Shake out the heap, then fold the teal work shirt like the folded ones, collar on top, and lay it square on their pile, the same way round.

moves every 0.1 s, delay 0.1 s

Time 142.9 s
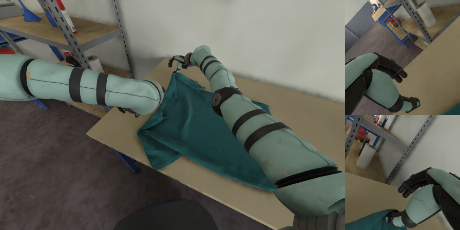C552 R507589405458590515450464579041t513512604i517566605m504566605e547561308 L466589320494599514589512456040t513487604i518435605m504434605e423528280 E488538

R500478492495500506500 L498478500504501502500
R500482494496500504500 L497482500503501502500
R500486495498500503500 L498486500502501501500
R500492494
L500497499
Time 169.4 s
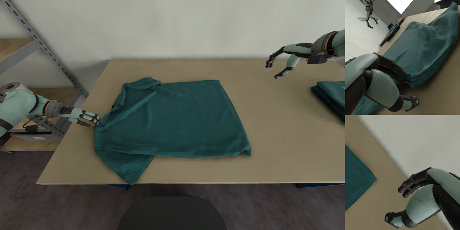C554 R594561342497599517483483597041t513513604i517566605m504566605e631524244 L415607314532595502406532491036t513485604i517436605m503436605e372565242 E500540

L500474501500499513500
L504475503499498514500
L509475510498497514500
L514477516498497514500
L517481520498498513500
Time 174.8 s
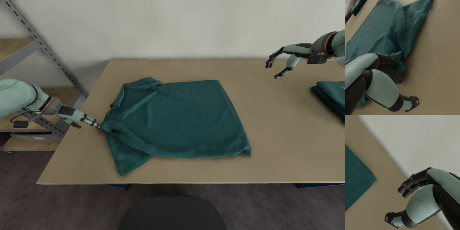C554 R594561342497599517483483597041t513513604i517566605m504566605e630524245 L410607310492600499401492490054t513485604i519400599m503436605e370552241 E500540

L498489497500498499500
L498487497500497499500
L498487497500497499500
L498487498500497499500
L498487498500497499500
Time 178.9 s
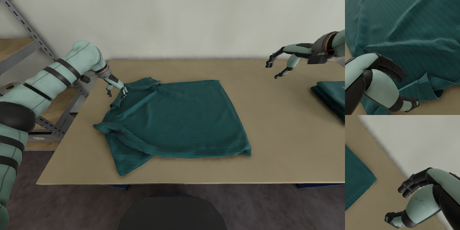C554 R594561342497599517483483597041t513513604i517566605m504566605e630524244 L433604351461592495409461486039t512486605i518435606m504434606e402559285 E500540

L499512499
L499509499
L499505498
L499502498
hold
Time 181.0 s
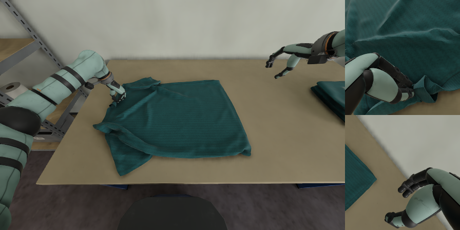C554 R594561342497599517483483597041t513513604i517566605m504566605e630524244 L431611351460591495410459487001t513471605i518458605m504456605e402563284 E500540

Lt501490497i499506498m500504498
Lt502475490i497515493m501509495
L500499498t505463480i496523487m501514492
Lt505460477i495525484m501515491
Li495525485
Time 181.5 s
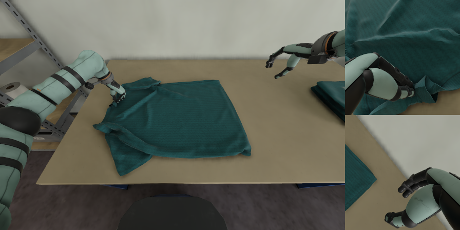C554 R594561342497599517483483597041t513513604i517566605m504566605e630524244 L431611351460591495410459487000t513469606i519459605m505458606e402563284 E500540

hold
hold
L499495499500500498500
L499491499500499496500
L497487499501499493500
L495484500501499491500
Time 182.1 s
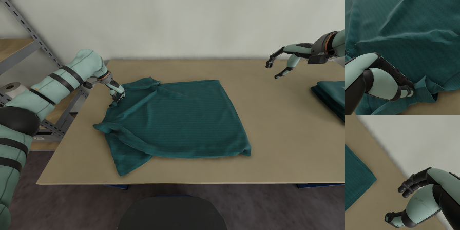C554 R594561342497599517483483597041t513513604i517566605m504566605e630524244 L431609350462593494409462486000t512469606i518460605m503458606e401562284 E500540

L493485501501498488500
L490487501502497486500
L486492502503498486500
L483497503503498487500
L481500503502497487500
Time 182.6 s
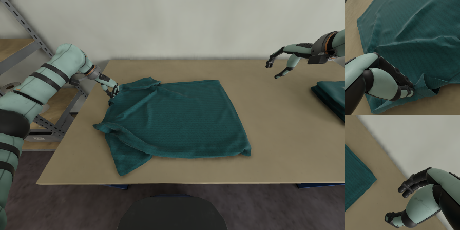C554 R594561342497599517483483597041t513513604i517566605m504566605e630524244 L427603352484599497403484482000t512469605i518460605m503459606e397562281 E500540

L481501503503497487500
L482505503503497488500
L484509503503497488500
L487511503503497489500
L491511502502497491500
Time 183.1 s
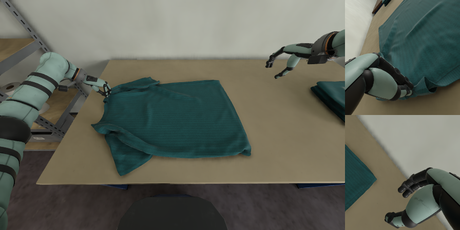C554 R594561342497598517483483597041t513513604i517566605m504566605e630524244 L418606355509600502403509476000t511467605i518463604m503459606e396566279 E500540

L494509501502498494500
L497507500502499497500
L499503499501499499500
hold
hold
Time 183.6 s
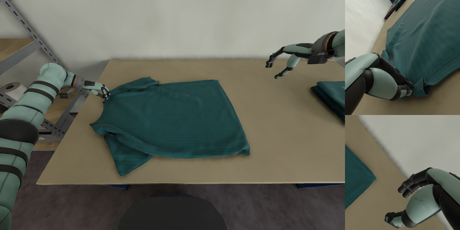C554 R594561342497599517483483597041t513513604i517566605m504566605e630524244 L416611356519598505406520474000t511467605i518463604m503459606e398569279 E500540

hold
L500498498500500499500t507464479i496520487m501513492
Lt505476488i498510494m501504496
L500498499500500500500t502502498i500488501m500486500
Lt502520500i500475502m500477500
Lt502524500i500473501m500479500
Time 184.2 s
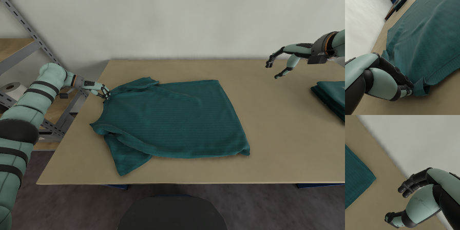C554 R594561342497599517483483597041t513513604i517566605m504566605e630524244 L415611356520598505406521474000t511467604i518460604m504455605e398569279 E500540

Lt501522500i499477499m500484499
Lt500510499i499489499
Lt500503500i500497500m500497500
hold
hold
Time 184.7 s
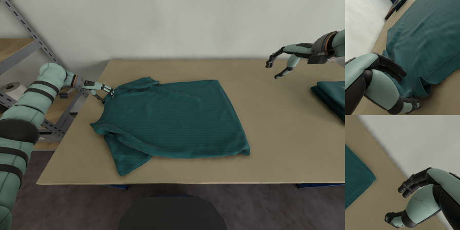C554 R594561342497599517483483597041t513513604i517566605m504566605e630524244 L415611356520598505406520474045t513490604i518432605m504432605e398569279 E500540

Lt500499500
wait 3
L499496498500499501500
L497492497500499502500
L496488496499498503500
L496486495499497504500
L497484493499496504500
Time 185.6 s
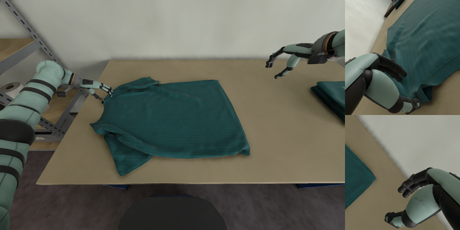C554 R594561342497599517483483597041t513513604i517566605m504566605e630524244 L414608355517598505406517472044t513489604i518432605m504433605e396568278 E500540

L499483490499495504500
L500484489499495503500e486491488
L501487489499496502500
L502490490499497502500
L502493492
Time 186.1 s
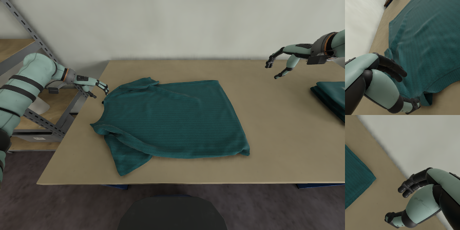C554 R594561342497598517483483597041t513513604i517566605m504566605e630524244 L413601351509600504407510464044t513489604i518432605m504433605e388565271 E500540

L501496496
hold
hold
hold
R498499503t500505500i500495500m500495500 L503493501500497500500t500499500i500501500
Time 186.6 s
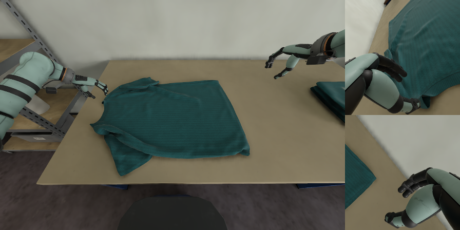C554 R594561342497599517483483597041t513513604i517566605m504566605e630524244 L414599350508600503408509463044t513489604i518432605m504433605e386564269 E500540

R495500509499501500500 L505488505500494500500t501490499i500506499m500503499
R492502514t500505500m500495500 L508483509501492499500t500498500i500502500m500503500
R490503519499502500500t500501500i501500500m500499500 L511478511501489499500t500493500i500505500m500503500
R489504522498502500500t500508499i500495499m500497499 L513476513501487499500t501483497i499511498m500507499
R488504523498502499500t500501500i500499500m500499500 L514475515502486498500t500498500i500502500m500501500
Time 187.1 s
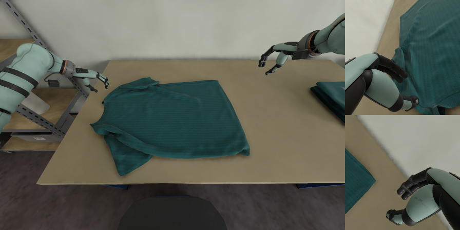C554 R590563350497599514485485598031t513517604i518562605m504561605e628525252 L418591354508600505415510449034t513483604i518437605m504436605e387561271 E500540

R488504523498503499500t500505500i500497500m500498500 L515478516502486498500t500505500i500497500
R488505522498503500500t501512497i500492499m500495499 L516482516501486498500
R488505521499502500500t500499500i500500501m499500500 L517487516502485498500
R489506520500502499500 L517492516502485499500
R490506519500502499500i500505501m500503501 L518494515502486500500
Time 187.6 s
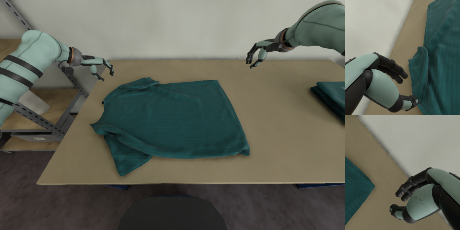C554 R583566362498599510489490599019t513525603i518556605m503557605e620526266 L427582364510599510432514428035t513484604i518437605m504436605e389557274 E500540

R490506518500502500500i500502500 L518495516502486500500
R491506518500502500500 L518496516502485500500
R491507518500502500500 L519496516501485499500
R490507517500502500500 L519496516502486499500
R491507516 L519497516502486500500
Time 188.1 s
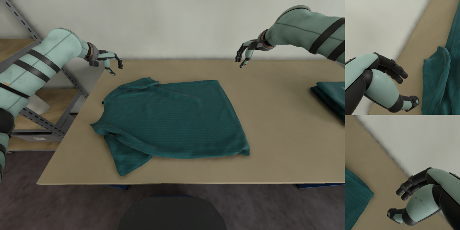C554 R578571373499600509492491599027t513520604i518559605m504560605e612529277 L437581374507599514455515412036t513485604i518436605m504436605e395555280 E500540

R491507516500502499500 L519497516502485500500
R491508515 L520497516502485500500
R491508515500502500500 L520497516502485500500
R492508514500502500500 L520497517501486500500
R492509513500502500500 L521498517501486500500
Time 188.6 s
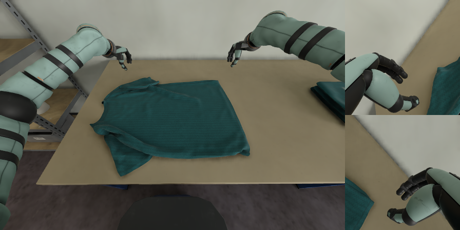C554 R573576383499600507496493600028t513520604i518559605m504560605e603533285 L447580384503598518481518404036t513485604i518436605m504436605e406553288 E500540

R493509512 L521499516502485500500
R494507511501502500500 L520498514502486500500
R494506509 L517498513501488500500
R495505505500501499500 L514498510501491500500
R497504503 L510499506501494501500
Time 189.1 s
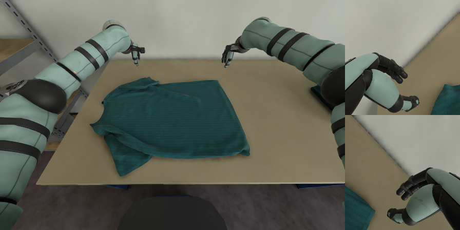C554 R569581389499600507498493600028t513520604i518559605m504560605e593537291 L458580393500598520505520402036t513485604i518436605m504436605e422551295 E500540

L505499502501496501500
hold
hold
R499498498
hold
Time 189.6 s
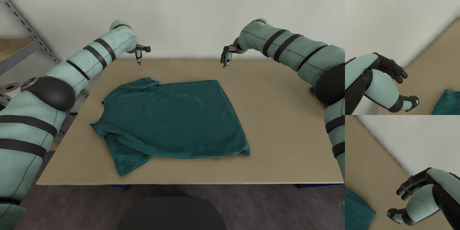C554 R569582390500600507499493600028t513520604i518559605m504560605e591538292 L460580395498598520510521403036t513485604i518436605m504436605e428550297 E500540

hold
R499502498e497509503 L500502498
R499511498e500525505 L500511498e503521504
R500521499499500500500e503539507 L499522499499500500500e503537506
R500527501e505544508 L499528501e502544508
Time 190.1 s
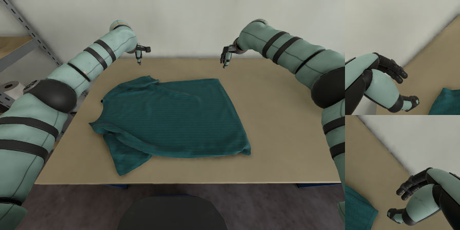C555 R569584389500600507499493600028t513520604i518559605m504560605e592540292 L460581394498598520510520403036t513485604i518436605m504436605e428552296 E500540

R499526500e507543508 L500526501e500544508
R500520498e507539507 L500520499500500500500e500542508
R500514497e506536507 L499514497e501539508
R500511497e505535508 L499511496e502538508
R499504497e504532508 L500505496501500500500e504536509
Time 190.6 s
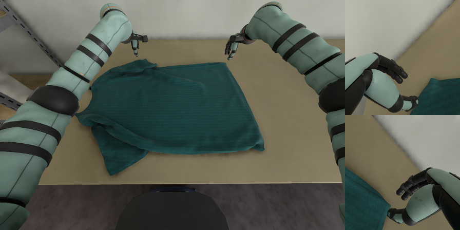C560 R569580379500600506499494600028t513520604i518559605m504560605e598545285 L460578384498598519510519402036t513485604i518436605m504436605e427558290 E500540

R499497497501500500500e500521506 L500497497e507522506
R499494498e496508503 L500494498501500500500e507506502
hold
hold
hold
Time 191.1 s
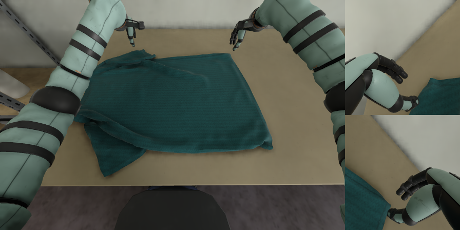C561 R569573376500600507499493600028t513520604i518559605m504560605e600547283 L460571380498598521509521403036t513485604i518436605m504436605e428562289 E500540

hold
Le493488501
L500498498e484476501
Le484472501
Le487472501
